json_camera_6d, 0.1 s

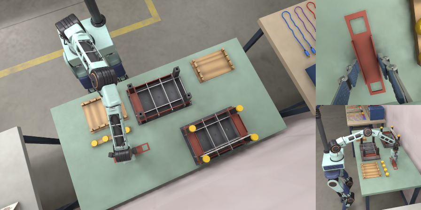R -161 288 1149, -1 22 98, -35 -91 20, 48. Base. Camera 2031, 2 -22 -98
{"arm": {"position": [-0.161, 0.288, 1.149], "rotation": [-0.937, 0.339, -0.087, -0.350, -0.915, 0.202], "gripper": 0.048}, "base": [0.000, 0.000, 0.000]}

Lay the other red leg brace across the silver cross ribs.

{"arm": {"position": [-0.161, 0.287, 1.148], "rotation": [-0.937, 0.339, -0.088, -0.350, -0.914, 0.203], "gripper": 0.037}, "base": [0.000, 0.000, 0.000]}
